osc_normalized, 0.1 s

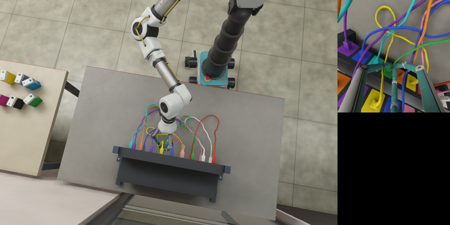R 665 -360 82, 58 -9 -81, 14 99 -1, 4, tips 0 -13 200, 5 3 198, -4 6 198. Base. Camera 712 -332 1218, -20 -1 -98, -3 100 0

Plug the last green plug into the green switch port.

[0.000, 0.000, 0.000, 0.000, 0.000, 0.000, 0.87, 0.000, -0.065, 0.008, 0.024, 0.013, 0.012, -0.025, 0.017, 0.009, 0.000, 0.000, 0.000]
